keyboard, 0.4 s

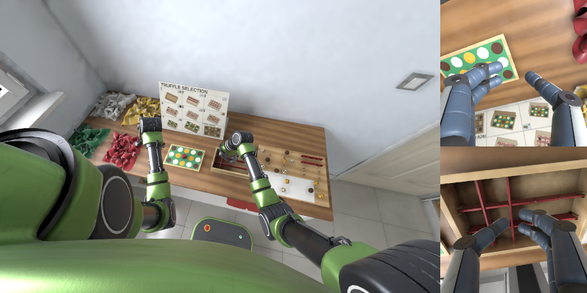R 52 846 397, 10 99 -2, 97 -10 -23, 12, tips 0 -15 145, 12 16 146, -12 13 146. L -338 767 445, 0 100 0, -80 0 60, 32, tips 0 25 145, 12 -24 146, -12 -24 147. Base. Camera 1709, 0 87 49, 100 0 0

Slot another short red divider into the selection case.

R> d75 r19 s1 e14 z2 index 0 -1 1 middle 0 1 0
